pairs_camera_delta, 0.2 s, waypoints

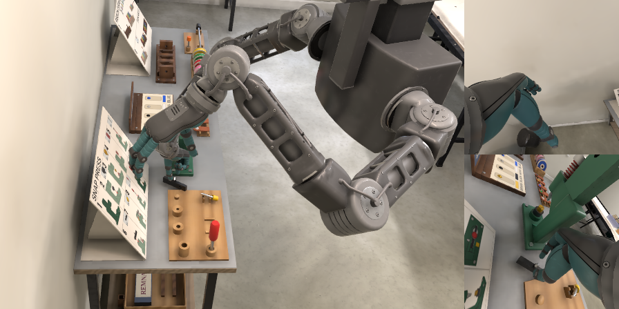R -200 67 1822, -10 84 54, 48 -43 76, 16, tips 15 25 124, 15 68 126, 6 43 75, -10 40 67. L -129 6 1006, -12 75 65, 90 -20 39, 96, tips 15 12 123, 21 -106 124, 4 -106 125, -13 -107 122. Base. Camera 1319, 12 -75 -65

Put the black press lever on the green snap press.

R: position x=+0 y=+6 z=+3 thumb thumb_x=+0 thumb_y=+0 thumb_z=+1 index index_x=+0 index_y=+0 index_z=+0 middle middle_x=+0 middle_y=+0 middle_z=+0 ring ring_x=+0 ring_y=+1 ring_z=+0 | base forward=+0 left=+0 turn_left=+0.0
